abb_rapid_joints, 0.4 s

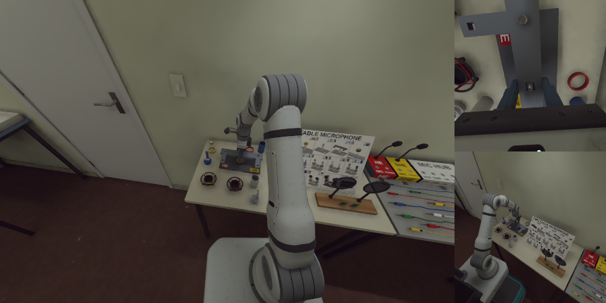R joints -8 38 100 0 42 -72, 607 73 89, 0 0 -100, 98 -19 0, 40. Torso joints 482. Base. Camera 4 150 734, 69 0 -72, 1 -100 0
MoveAbsJ [-7.5,38.1,100.2,0.3,41.6,-71.8], vmax, fine, tool0;
g_MoveTo 39.8;
Set_torso [481.7];
Set_base [0.0,0.0,0.0];

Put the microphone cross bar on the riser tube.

MoveAbsJ [-7.5,38.1,100.3,0.3,41.5,-71.8], vmax, fine, tool0;
g_MoveTo 54.8;
